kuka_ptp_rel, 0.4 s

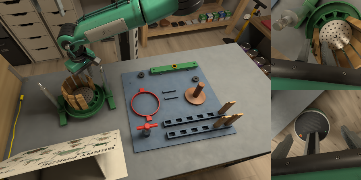R joints 93 42 -80 132 -80 97 -89, 402 -136 330, 0 0 -100, 0 -100 0, 110. L joints 94 26 -110 97 92 -71 -42, 576 87 157, -2 0 -100, 93 -37 -1, 26. Torso joints 758. Base. Camera 922 426 684, -53 -18 -83, -30 95 -2

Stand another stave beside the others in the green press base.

R: PTP_REL {A1 0.14, A2 -0.11, A3 0.09, A4 -0.09, A5 0.19, A6 0.10, A7 0.05}
L: PTP_REL {A1 8.10, A2 4.86, A3 2.98, A4 3.39, A5 6.63, A6 -6.40, A7 -0.44}
SET_torso({t1 -1.3})
